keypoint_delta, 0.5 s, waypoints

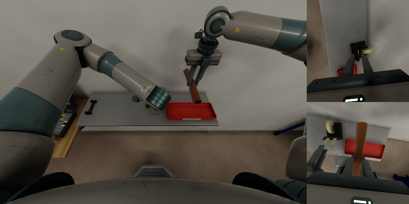R 202 358 405, 0 100 0, 100 0 1, 27. L -7 479 386, -10 79 60, -12 -61 78, 26. Base. Head 0 52. Camera 1508, 0 79 62, 100 0 0

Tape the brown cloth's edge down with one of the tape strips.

R499498500528500501473500500 L496521518498499500498499500 B500500500
